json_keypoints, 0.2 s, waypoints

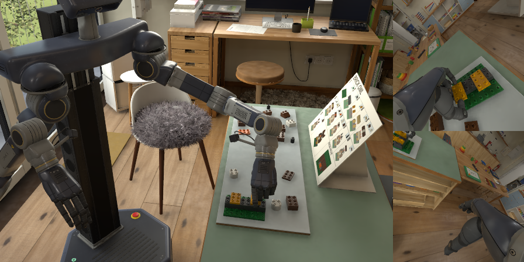R 335 -329 895, 0 0 -100, 100 1 0, 96, tips 15 -12 123, 21 106 124, 4 106 125, -13 107 122, -28 104 102. L 632 120 800, 0 0 -100, -50 87 0, 27, tips 16 -19 107, 17 -76 108, 6 -45 63, -10 -43 55, -22 -42 51. Base. Camera 1083 -692 1601, -56 65 -51, 76 65 0
{"right": {"points": [334.9, -329.2, 1014.5, 276.7, -329.6, 894.6, 392.7, -328.8, 894.4], "thumb": [15.0, -12.0, 123.1], "index": [21.1, 105.6, 124.2], "middle": [4.0, 106.3, 125.3], "ring": [-12.5, 106.7, 121.6], "little": [-28.1, 104.4, 102.2]}, "left": {"points": [632.8, 119.4, 920.4, 620.7, 139.9, 800.4, 644.1, 99.3, 800.3], "thumb": [16.3, -18.5, 106.7], "index": [16.7, -75.6, 107.7], "middle": [6.4, -45.1, 62.9], "ring": [-10.5, -43.3, 55.5], "little": [-22.0, -41.9, 50.7]}, "base": [0.0, 0.0, 0.000]}

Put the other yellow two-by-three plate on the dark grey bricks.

{"right": {"points": [335.1, -329.0, 1014.5, 276.9, -329.5, 894.6, 392.9, -328.7, 894.4]}, "left": {"points": [633.1, 119.3, 917.3, 624.7, 133.2, 797.4, 640.4, 106.0, 797.3], "thumb": [16.3, -23.4, 105.6], "index": [16.6, -71.6, 105.9], "middle": [6.4, -45.1, 62.8], "ring": [-10.7, -43.7, 55.3], "little": [-21.3, -41.2, 51.2]}, "base": [0.0, 0.1, 0.000]}
